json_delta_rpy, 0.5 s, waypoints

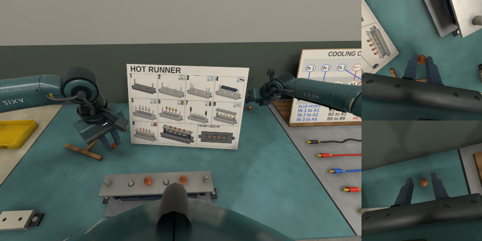R 675 -364 53, 59 0 -81, 1 -100 0, 39. L 393 197 120, 0 -1 -100, -73 68 0, 19. Base. Camera 110 -3 505, 70 -2 -71, -3 -100 0

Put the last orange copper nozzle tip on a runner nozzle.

{"left": {"position": {"x": -71.4, "y": -41.7, "z": 16.9}, "rotation": {"roll": -20.5, "pitch": 18.0, "yaw": 9.7}, "grip": 0.00}, "base": {"forward": -0.2, "left": 0.0, "turn_left": 0.0}}
